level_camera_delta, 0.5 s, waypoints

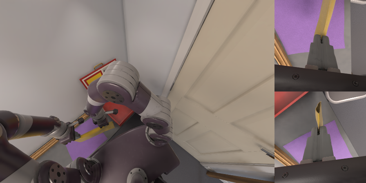R -206 615 194, 0 100 0, 45 0 -89, 2. L -367 615 114, 1 100 0, 46 0 -89, 2. Base. Camera 796, 0 80 60, 100 0 0

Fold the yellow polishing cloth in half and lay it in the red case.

R502500501500501501501 L501500500499501501501
